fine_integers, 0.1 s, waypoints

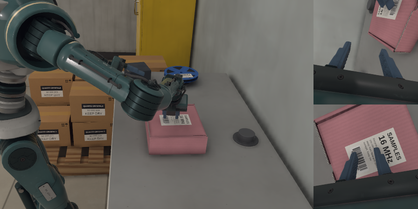R 491 -211 96, 32 42 -85, 81 -58 3, 34. L 433 -57 184, 79 -51 -34, -31 15 -94, 60. Base. Camera -169 -1108 743, 48 73 -48, 85 -53 5
49105,-21125,9594,-25017,-13030,-7298,3417,43260,-5726,18374,-11007,19195,-13757,6037,0,0,0

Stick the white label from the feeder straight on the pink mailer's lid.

46996,-24524,14594,-25023,-13042,-7294,5993,43209,-5667,18410,-10941,19044,-13928,6037,0,-5,2
